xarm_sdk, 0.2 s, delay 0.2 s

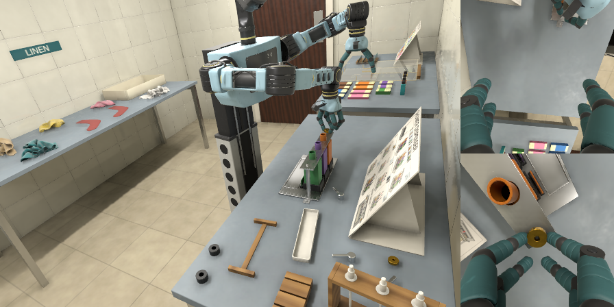R 355 105 152, 0 0 -100, -95 30 0, 21, tips 18 -18 131, 19 18 131, -19 13 130, -19 -14 130. L 378 279 348, 0 0 -100, -93 -36 0, 112, tips 19 66 131, 19 -67 131, -19 -66 131, -19 66 131. Base. Camera 911 -934 686, -68 57 -46, 70 69 -17
right.set_servo_cartesian([354.8, 105.1, 151.6, 179.7, 0.1, -107.6])
right.set_gripper_position(157)
right.move_thumb(18.5, -18.5, 131.1)
right.move_index(18.6, 18.4, 131.0)
right.move_middle(-18.6, 12.9, 129.9)
right.move_ring(-18.6, -13.7, 130.1)
left.set_servo_cartesian([378.2, 278.7, 347.7, -179.8, 0.1, -69.0])
left.set_gripper_position(850)
left.move_thumb(18.6, 66.2, 131.1)
left.move_index(18.6, -66.6, 130.6)
left.move_middle(-18.6, -65.9, 130.7)
left.move_ring(-18.6, 65.8, 131.0)
base.move(0.0, 0.0, 0.0)

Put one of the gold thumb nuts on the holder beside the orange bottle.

right.set_servo_cartesian([366.1, 96.1, 150.9, 180.1, 0.0, -153.8])
right.set_gripper_position(35)
right.move_thumb(18.4, -15.9, 130.0)
right.move_index(18.6, 14.2, 129.4)
right.move_middle(-18.6, 9.9, 128.9)
right.move_ring(-18.6, -10.2, 129.1)
left.set_servo_cartesian([378.1, 278.4, 347.5, -179.8, 0.1, -69.0])
left.set_gripper_position(847)
left.move_thumb(18.6, 66.2, 130.7)
left.move_index(18.6, -66.5, 130.6)
left.move_middle(-18.6, -65.8, 130.8)
left.move_ring(-18.6, 65.1, 131.3)
base.move(0.0, -0.1, 0.0)
